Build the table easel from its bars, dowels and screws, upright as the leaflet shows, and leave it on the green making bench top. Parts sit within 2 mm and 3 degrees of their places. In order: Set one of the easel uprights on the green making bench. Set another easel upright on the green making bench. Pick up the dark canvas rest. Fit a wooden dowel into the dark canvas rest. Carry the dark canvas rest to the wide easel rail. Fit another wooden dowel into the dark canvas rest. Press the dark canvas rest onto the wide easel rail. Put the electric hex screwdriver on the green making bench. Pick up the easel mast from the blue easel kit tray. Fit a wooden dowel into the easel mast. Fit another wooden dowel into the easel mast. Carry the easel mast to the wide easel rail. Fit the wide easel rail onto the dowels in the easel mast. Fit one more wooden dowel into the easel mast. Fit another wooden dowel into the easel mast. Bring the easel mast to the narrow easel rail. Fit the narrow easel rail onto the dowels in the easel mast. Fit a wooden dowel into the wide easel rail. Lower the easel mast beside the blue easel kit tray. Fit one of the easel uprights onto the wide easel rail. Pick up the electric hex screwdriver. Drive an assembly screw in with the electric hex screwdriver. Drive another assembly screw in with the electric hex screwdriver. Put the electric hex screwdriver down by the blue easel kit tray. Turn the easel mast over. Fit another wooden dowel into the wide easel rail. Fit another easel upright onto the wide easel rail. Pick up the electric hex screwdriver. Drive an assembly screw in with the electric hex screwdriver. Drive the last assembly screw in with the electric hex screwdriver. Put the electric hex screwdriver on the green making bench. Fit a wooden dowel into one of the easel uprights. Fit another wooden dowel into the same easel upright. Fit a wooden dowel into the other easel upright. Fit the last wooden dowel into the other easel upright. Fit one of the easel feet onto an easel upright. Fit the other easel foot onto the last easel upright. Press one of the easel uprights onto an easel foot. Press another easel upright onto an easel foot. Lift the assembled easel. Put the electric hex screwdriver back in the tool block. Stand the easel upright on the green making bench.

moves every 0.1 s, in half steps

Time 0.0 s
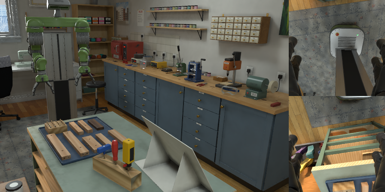C516 R304640755500600500591500542126t518426647i518574647m482574647r482426647e272601821 L382626784500600500409500458126t518574647i518426647m482426647r482574647e366591854

R501502502 L499502503
B503500501
B511500504
B522501508
B532501512
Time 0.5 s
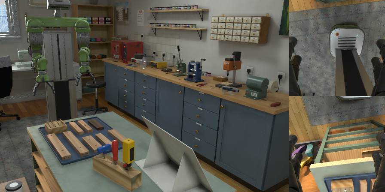C516 R308639751500600499590500543126t518426647i518574647m482574647r482426647e275601816 L385626781500600499410500457126t518574647i518426647m482426647r482574647e368591851

B541502515
B548502518
R502504495 L504504494 B554502520
B556502521
B556502520
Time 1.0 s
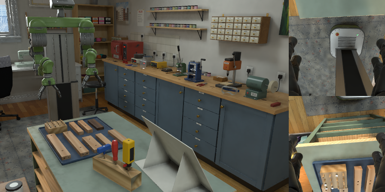C516 R329640725500600500587500550126t518426647i518574647m482574647r482426647e289601791 L403626760500600500413500450126t518574647i518426647m482426647r482574647e380591832

B554502520
B550502519
B544502516
B536502513
B527501510
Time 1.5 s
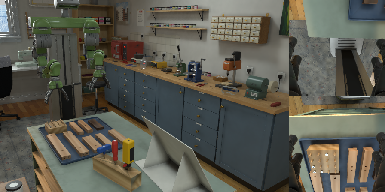C516 R348640705500600500584500555126t518426647i518574647m482574647r482426647e305601768 L420627745500600500416500445126t518574647i518426647m482426647r482574647e393591814

B517500506
hold
hold
hold
hold
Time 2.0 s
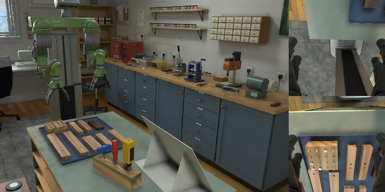C516 R349640704500600500583500555126t518426647i518574647m482574647r482426647e307601764 L421626744500600500417500445126t518574647i518426647m482426647r482574647e395591811

hold
L505506496
hold
hold
hold
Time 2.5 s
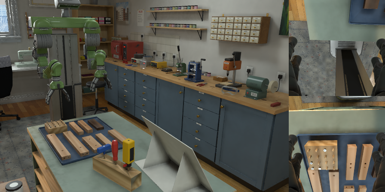C516 R350640703500600500583500555126t518426647i518574647m482574647r482426647e308601763 L422627743500600500417500445126t518574647i518426647m482426647r482574647e395591811

hold
R499504503 L499504503
R500512500e500506500 L500512500e500506500
R500524500e500520500 L500524500e500518500
R500538500e500532500 L500538500e500532500
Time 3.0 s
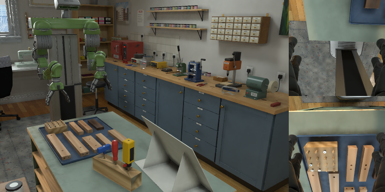C516 R349643703500600500583500555126t518426647i518574647m482574647r482426647e308604763 L422630744500600500417500445126t518574647i518426647m482426647r482574647e395593811

R501550502e500542500 L498550501e500542500
R499556503e498546501 L498554501e500546500
R499554503e500546500 L499552503e500546500
R499550503e500544500 L501550502e500544500
R498548501e500544500 L501550502e500544500
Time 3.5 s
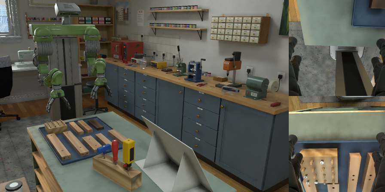C516 R349657703500600500583500555126t518426647i518574647m482574647r482426647e308616764 L422643744500600500417500445126t518574647i518426647m482426647r482574647e395606811

R498546501e500542500 L498546501e500540500
R500546500e500542500 L498546501e500540500
R501546502e500542500 L498546501e500540500
R499546503e500542500 L501546502e500540500
R499544503e500540500 L501544502e500540500
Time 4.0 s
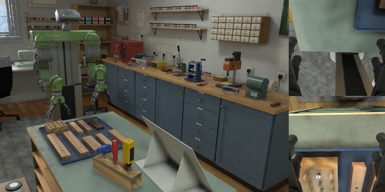C516 R349669703500600500583500555126t518426647i518574647m482574647r482426647e308629764 L422655744500600500417500445126t518574647i518426647m482426647r482574647e395618811

R500542500e502538499 L498542501e500538500
R500532500e501532497 L498532501e501530497
R500520500e501520497 L498520501e501516497
hold
hold
R499502503
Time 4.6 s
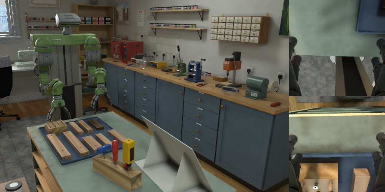C516 R349674703500600500583500555126t518426647i518574647m482574647r482426647e308636763 L422661743500600500417500445126t518574647i518426647m482426647r482574647e395625811

hold
L501502502
R501496497t500505500i500495500m500495500r500505500 L506500499499498498500
R504484494t500511500i500489500m500489500r500511500 L516494497499496492500
R512466482t500511500i500489500m500489500r500511500 L536484493495492483500
R520444465t500509499i500489499m500489499r500511499e512482482 L559470490492486473500e506508484
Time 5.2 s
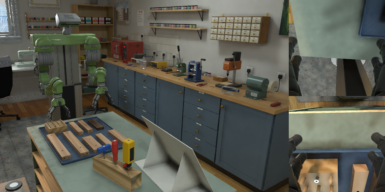C516 R351670701500600500583500555112t518436647i518564647m482564647r482436647e309633761 L426659743506600498419504442126t518574647i518426647m482426647r482574647e395625810

R529436446t500507500i500489500m500489500r500511500 L576456489490482467500
R540442428t500505500i500489500m500489500r500511500 L583446490490480463500
R546458416t500506500i500488500m500488500r500512500 L583440494489476461500
R552478409t500507500i500489500m500489500r500511500 L581436500489474459500
R554494404t500508500i500489500m500489500r500511500 L577430506487474460500
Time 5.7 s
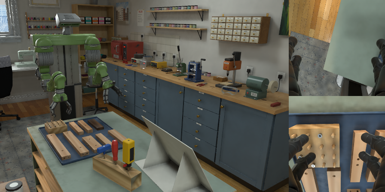C516 R361657682499600501583500555084t518447647i518547647m482547647r482453647e322623742 L448644740539592494436522426126t518574647i518426647m482426647r482574647e398627805

R554508404t500508500i500495500m500495500r500505500e555492412 L573426512488474462500
R552516405t500509500i500495500m500495500r500505500e549486417 L567424519488474464500
R552522405t500509500 L563420525488472464500
R554526404t500503500i500490499m500490499r500510499 L558418532488470464500
R555530406t500520496i500466491m500466491r500534491 L551416537488470464500
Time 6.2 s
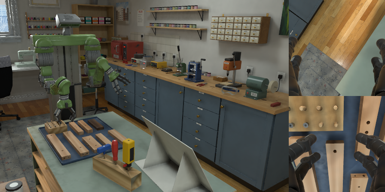C516 R376661656499600502583500555063t518459647i518538647m482538647r482462647e337620718 L467622746568574498466529411126t518574647i518426647m482426647r482574647e400627800

R552532409t500504500i500496500m500496500r500504500 L544418542487470466500
R549532413t500498500i500511501m500511501r500489501 L535424546488470468500
R539526430 L526438539491476474500
R527518453 L515458529494484481500
R515510474 L506478519498490490500
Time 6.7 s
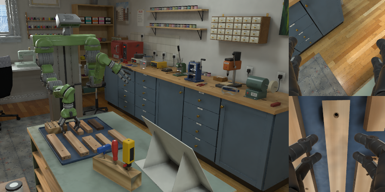C516 R387668636499600502583500555061t518461646i518538646m482538646r482462646e347615701 L476603755583555510494525403126t518574647i518426647m482426647r482574647e401626797

L502492510
R500504500 Le508512483
Re500498500 L498502501e507512482
hold
hold
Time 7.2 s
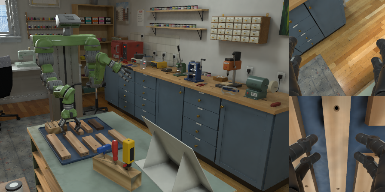C516 R388668635500600500583500555062t518461646i518539646m482539646r482461646e348615700 L477602756584554511497525403126t518574647i518426647m482426647r482574647e402627795

hold
hold
hold
R499502503 L498504505
hold
R499502503
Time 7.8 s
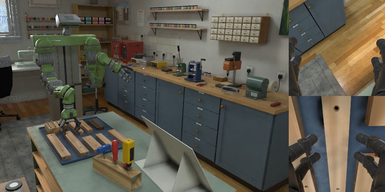C516 R388668635500600500583500555062t518461646i518539646m482539646r482461646e348615700 L477602757584554511497525403126t518574647i518426647m482426647r482574647e402627796

hold
hold
R499506503
R499510503
R498518505500502500500
R497526503
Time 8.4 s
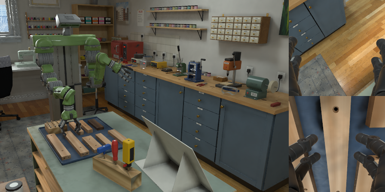C516 R388671635500600500584500555062t518461646i518539646m482539646r482461646e347616700 L476602757584554511497525403126t518574647i518426647m482426647r482574647e402627796

R499532503
R498530501
R499528503
R499524503
R499518503
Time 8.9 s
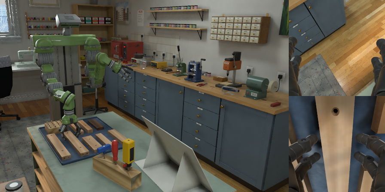C516 R388678635500600500584500555062t518461646i518539646m482539646r482461646e347619701 L476602757584554511497525403126t518574647i518426647m482426647r482574647e402627796

R498512501
R498506501
hold
Rt500503500i500497500m500497500r500503500
Rt500505500i500495500m500495500r500505500
hold
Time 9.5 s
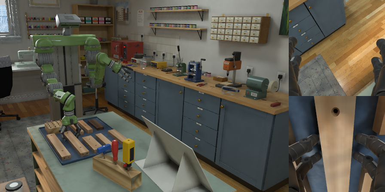C516 R388679635500600500584500555056t518465646i518536646m482536646r482464646e347620701 L476602757584554511497525403126t518574647i518426647m482426647r482574647e402627796

Rt500505500i500495500m500495500r500505500
Rt500504500i500496500m500496500r500504500
Rt500504500i500495500m500495500r500505500
Rt500499500i500496500m500496500r500504500
Rt500500501i500500501m500500501r500500501
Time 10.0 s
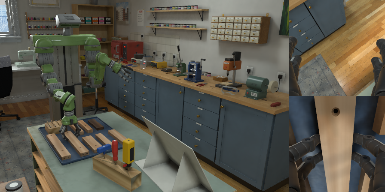C516 R388679635500600500584500555049t518467646i518532646m482532646r482468646e347620701 L476602757584554511497525403126t518574647i518426647m482426647r482574647e402627796

Rt500520494i500472491m500472491r500528491
Rt500539482i500448472m500448472r500552472
Rt500550470i500438452m500438452r500563452
Rt500548471
Rm500438453r500560454
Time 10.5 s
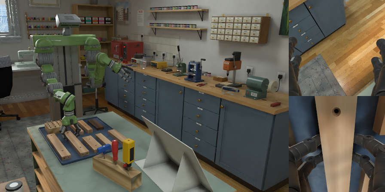C516 R388679635500600500584500555042t518472645i518530646m482530646r482472645e347620701 L476602757584554511497525403126t518574647i518426647m482426647r482574647e402627796

Rt500546472i500438453r500560455
hold
hold
hold
hold
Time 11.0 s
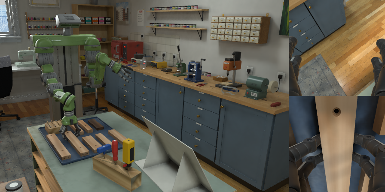C516 R388679635500600500584500555042t518472645i518530646m482530646r482472645e347620701 L476602757584554511497525403126t518574647i518426647m482426647r482574647e402627796

R500498500
hold
hold
hold
hold
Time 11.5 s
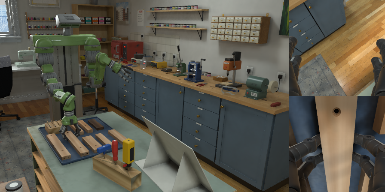C516 R388679635500600500584500555042t518472645i518530646m482530646r482472645e347619701 L477602757584554511497525403126t518574647i518426647m482426647r482574647e402627796

hold
hold
hold
hold
R499498503 L503498503499502498500
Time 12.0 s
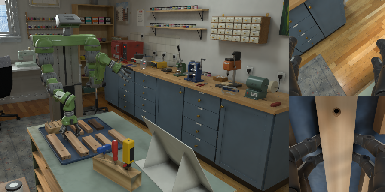C516 R388679635500600500584500555042t518472645i518530646m482530646r482472645e347619701 L477602757584554511496525403126t518574647i518426647m482426647r482574647e402627796

R499490503 L529478511497516499500
R499480503 L553460521496526500500
R500460504 L540468517497520497500
R501444508 L515488509
R507432521 L500498504
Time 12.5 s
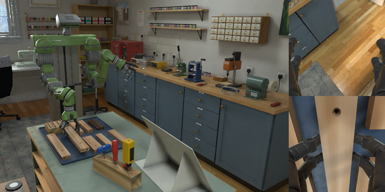C516 R388670636500600500584500555042t518472645i518530645m482530646r482472645e347617701 L485596759585553499484524404126t518574647i518426647m482426647r482574647e406627795

R513430540
R524430564
R532432584
R536434593
R536440598
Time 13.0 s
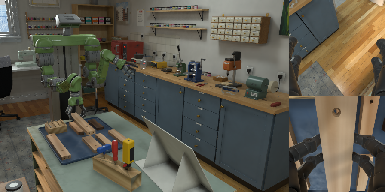C516 R396652655500600500584500555042t518472644i518530645m482530646r482472645e349614711 L484596759585553499484524404126t518574647i518426647m482426647r482574647e406627795

R537448599t500546474m500438452
R539456603
R540468607
R539482609
R539498609
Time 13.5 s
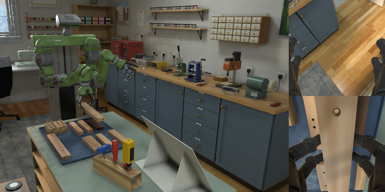C516 R406643683500600500584500555042t519472645i518530645m482530646r482472645e349609726 L484596759585553499484524404126t518574647i518426647m482426647r482574647e406627795

R539512609e496484556 Le503498497
R540528607e496498552
R539540605499498498500e502524545 Le504496494
R535552600
R535556594
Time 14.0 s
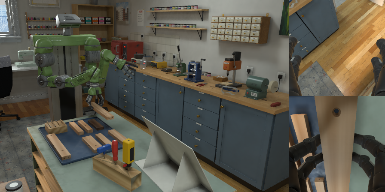C516 R417653710500600499583501555042t519472645i518530645m482530646r482472645e349614739 L485596759585553499484524404126t518574647i518426647m482426647r482574647e406628795

R533564590e502534534
R530570587
R528568584
R526564574
R520548555
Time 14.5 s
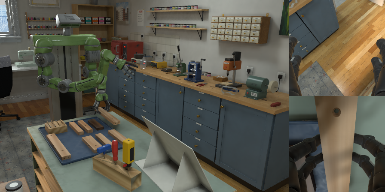C516 R425670732499600500583501555042t519472645i518530645m482530646r482472645e351625747 L485596759585553499484524404126t518574647i518426647m482426647r482574647e406628795

R511532535
R505514515
hold
hold
hold
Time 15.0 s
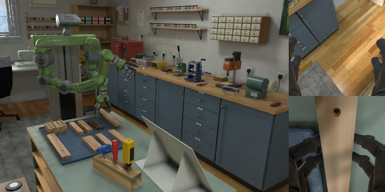C516 R426673735500600500583500555042t519472645i518530645m482530646r482472645e352627749 L485596759585553499484524404126t518574647i518426647m482426647r482574647e406628795

R498500501
hold
hold
R496502500 L496500500
hold
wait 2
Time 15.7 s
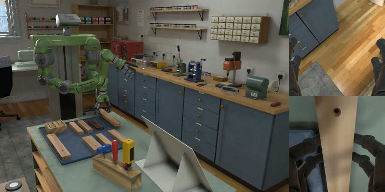C516 R426674735500600500583500555042t519472645i518530645m482530646r482472645e351628749 L484596759585553499484524404126t518574647i518426647m482426647r482574647e406628795

R500504500497500497500
R500512500
R498520501497500497500
R498524501496500495500
R498524501
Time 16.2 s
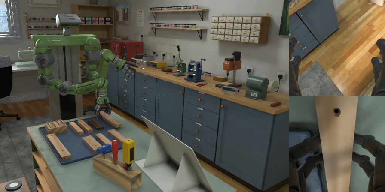C516 R426678735502600498583500555042t519472645i518530645m482530646r482472645e350630749 L484596759585553499484524404126t518574647i518426647m482426647r482574647e406628795

R496522502
R498514501
R498508501
hold
hold
hold
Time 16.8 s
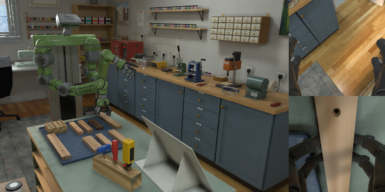C516 R426681735502600498583499555042t519472645i518530645m482530646r482472645e350632750 L484596759585553499484524404126t518574647i518426647m482426647r482574647e406628795

R497502499500500500500t500525491i500461484m500461483r500537484
Rt500499500i500499500m500499500r500501500
Ri500501500m500501500r500499500
Rt500499500i500501500m500501500
Rt500499500i500501500m500501500r500499500
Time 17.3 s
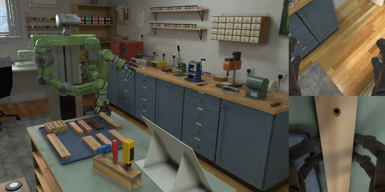C516 R426681735502600498583499555048t519469645i518533646m482533646r482469646e350632749 L484596759585553499484524404126t518574647i518426647m482426647r482574647e406628795

Rt500498500i500501500m500501500r500499500
Rt500493500i500506500m500506500r500492500
Rt500493501i500507500m500507500r500490500
Ri500505501m500505501r500489501
Rm500502500r500489501
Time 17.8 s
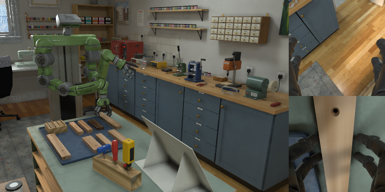C516 R426681735502600498583500555060t519463646i518539646m482539647r482466646e350632750 L485596759585553499484524404126t518574647i518426647m482426647r482574647e406628795

Rt500497501r500489501
Rt500497501r500488501
Rt500496501r500487501
Rt500496501
Rr500487500
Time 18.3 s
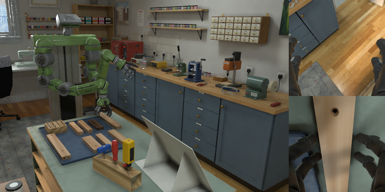C516 R427680735502600498583500555062t519461647i518540647m482539646r482463647e350632750 L485596759585553499484524404126t518574647i518426647m482426647r482574647e406628795

Rr500487500
Rr500487500
Rr500487500
R493504499r500486500
R493496499
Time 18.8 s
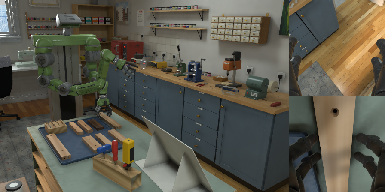C516 R426680735502600498583500555063t519460647i518540647m482539646r482462647e350632750 L485596759585553499484524404126t518574647i518426647m482426647r482574647e406628795

R495486498t500501500i500498500m500498500r500493500
R494470496t500513498i500482497m500482498r500517497
R492454492t500530492i500459487m500460487r500544486
R485446476t500543481i500444470m500445470r500560469
R476450456t500489502i500515503m500515503r500486503
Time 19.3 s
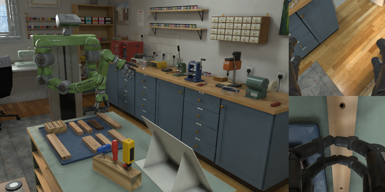C516 R424670731502600498583499555000t519490638i518501634m482505636r482495636e350628749 L484596759585553499484524404126t518574647i518426647m482426647r482574647e406628795

R481470461r500468510
hold
hold
R498502501
hold
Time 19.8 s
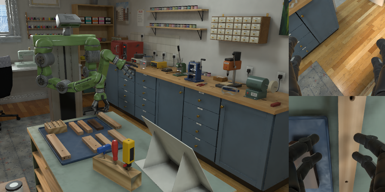C516 R422667727502600498583500555057t519463647i518536647m482536647r482464646e349626747 L484596759585553499484524404126t518574647i518426647m482426647r482574647e406628795

hold
R493496488
R485490471
R473484448
R462478427
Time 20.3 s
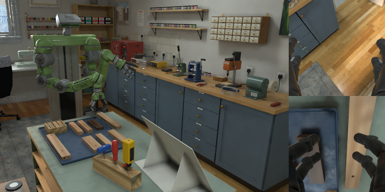C516 R419664719502600498583499555057t519463647i518536647m482536647r482463646e348624745 L484596759585553499484524404126t518574647i518426647m482426647r482574647e406628795

R454472411
R453472403
R452474401501500502500
R450476402
R451480399
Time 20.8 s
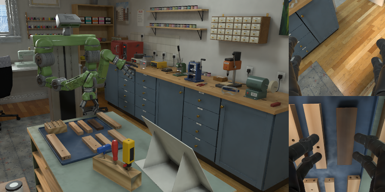C516 R406657693502600499583499555057t519463647i518536647m482536647r482463646e345619736 L484596759585553499484524404126t518574647i518426647m482426647r482574647e406628795

R450486402
R452488401
R451494399
R449500398e500476445
R450504400501500502500e499478444
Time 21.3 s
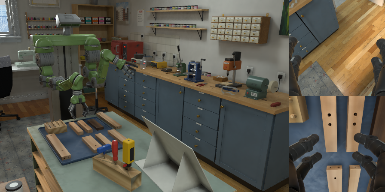C516 R394655665501600500583499555057t519463647i518536647m482536647r482463646e343614723 L484596759585553499484524404126t518574647i518426647m482426647r482574647e406627795

R451510399e500482441
R451516399e498486440
R452520401e495484439
R453524403
R453526403
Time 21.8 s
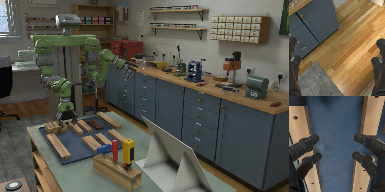C516 R381660639500600501583499555057t519463647i518536647m482536647r482463646e343609706 L484596759585552499484524404126t518574647i518426647m482426647r482574647e406628795

R454528405
R455530408
R461528417
R472522440
R484514463
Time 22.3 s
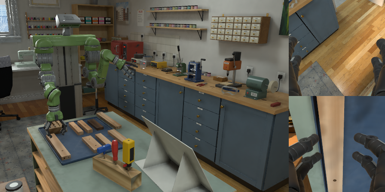C516 R371666617500600501583499555057t519463647i518536647m482536647r482463646e341603689 L484596758585552499484524404126t518574647i518426647m482426647r482574647e406628795

R493506484498500501500
hold
hold
R502502504
hold
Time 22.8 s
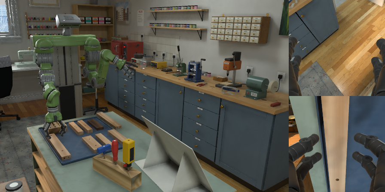C516 R371667616500600501583500555057t519463647i518536647m482536647r482463646e341602687 L484596759585553499484524404126t518574647i518426647m482426647r482574647e406628795

hold
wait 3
R500506504
R502510504498502501500
R502518504
R499526503
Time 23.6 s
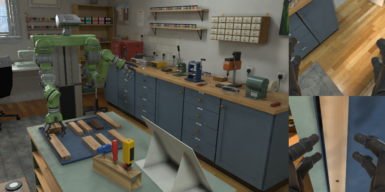C516 R371669616500600500584500555057t519463647i518536647m482536647r482463646e341604688 L484596759585553499484524404126t518574647i518426647m482426647r482574647e406628795

R499532503
R501530502
R501528502
R499524503
R499518503
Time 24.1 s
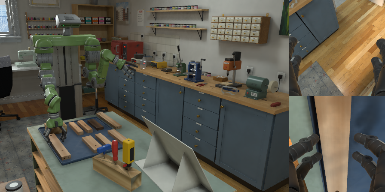C516 R371676616500600500584500555057t519463647i518536647m482536647r482463646e342606687 L484596759585553499484524404126t518574647i518426647m482426647r482574647e406628795

R499510503
R499504503
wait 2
Rt500503500i500497500m500497500r500502500
Rt500505500i500495500m500495500r500505500
hold
